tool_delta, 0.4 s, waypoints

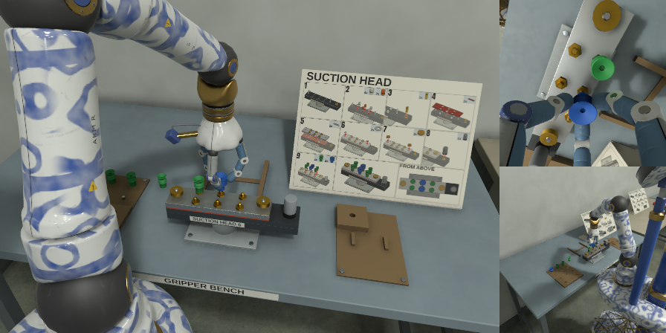R -54 511 654, 0 100 0, 26 0 97, 24, tips 0 -20 146, 18 10 146, -17 9 146. Base. Camera 1494, 1 59 81, 100 -1 0

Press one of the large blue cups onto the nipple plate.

R500500508499500499485t500508497i490494496m511494495 B500501500
